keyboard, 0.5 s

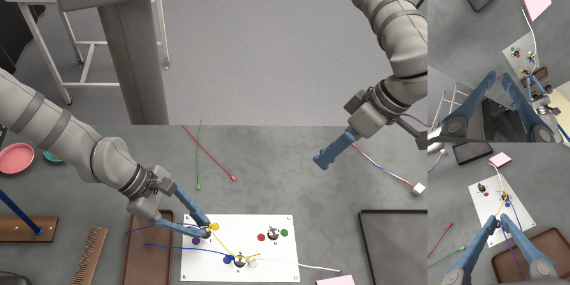R -27 748 301, 68 70 -23, -30 -2 -95, 10. L 227 631 401, -38 92 -7, -62 -31 -72, 16. Camera 805, 0 82 57, 100 0 0

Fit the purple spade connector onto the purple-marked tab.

R> d1 f2 w4
